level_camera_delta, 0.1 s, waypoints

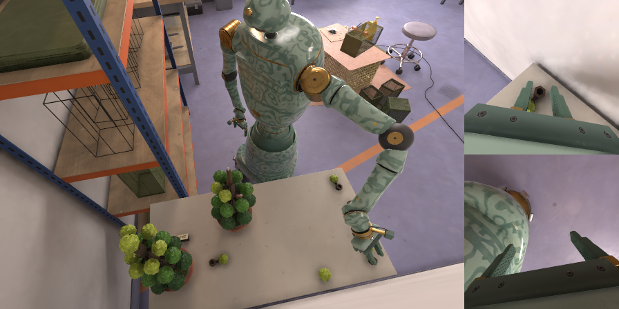R -5 1374 1135, 1 100 -1, -64 1 77, 110. L 491 962 164, 48 68 -55, -76 0 -65, 35. Base. Camera 1715, -4 83 55, 100 5 0

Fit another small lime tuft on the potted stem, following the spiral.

R500500500500500500500 L504530492500500500500 B500500500
